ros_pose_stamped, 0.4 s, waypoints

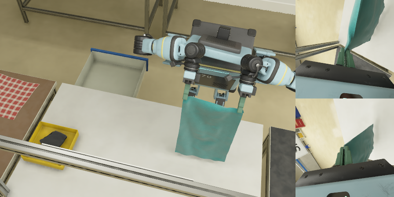R 529 -115 1330, 61 -1 -79, -79 0 -61, 3. L 528 128 1317, 61 0 -79, -79 0 -61, 4. Base. Camera 1419 -73 2446, -59 -14 -79, -25 97 1
right_pose: {position: {x: 0.5292, y: -0.1154, z: 1.3300}, orientation: {x: -0.670, y: 0.668, z: -0.232, w: 0.227}}
right_gripper: {position: 0.0026}
left_pose: {position: {x: 0.5284, y: 0.1280, z: 1.3167}, orientation: {x: -0.667, y: 0.670, z: -0.229, w: 0.230}}
left_gripper: {position: 0.0040}
base: {forward: 0.0000, left: 0.0000, turn_left: 0.000}

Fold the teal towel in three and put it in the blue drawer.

right_pose: {position: {x: 0.5258, y: -0.1172, z: 1.3315}, orientation: {x: -0.669, y: 0.667, z: -0.233, w: 0.229}}
right_gripper: {position: 0.0000}
left_pose: {position: {x: 0.5250, y: 0.1265, z: 1.3184}, orientation: {x: -0.666, y: 0.670, z: -0.230, w: 0.233}}
left_gripper: {position: 0.0000}
base: {forward: -0.0498, left: -0.0286, turn_left: 0.002}
